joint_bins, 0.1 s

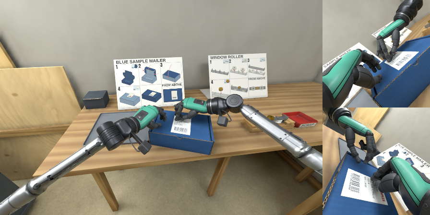R joints 65 37 -52 85 106 -47 -47, 597 -25 87, 19 48 -85, 30 80 52, 0, tips 14 47 122, 22 51 126, 4 51 126, -12 46 122, -28 90 109. L joints 38 43 -39 121 21 -36 33, 561 50 93, 55 -35 -75, -64 40 -66, 11, tips 16 -35 124, 24 -61 125, 6 -62 125, -10 -40 66, -21 -39 60. Torso joints 221. Base. Head 5 24. Camera 158 8 422, 84 8 -54, 9 -100 -1

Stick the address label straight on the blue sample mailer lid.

127 129 131 125 131 124 124 0 128 128 128 128 128 128 128 128 128 128 128 128 128 128 128 128 128 128 129 128 127 128 73 128 129 128 128 128 128 128 128 128 128 128 128 128 128 128 128 128 128 128 128 128
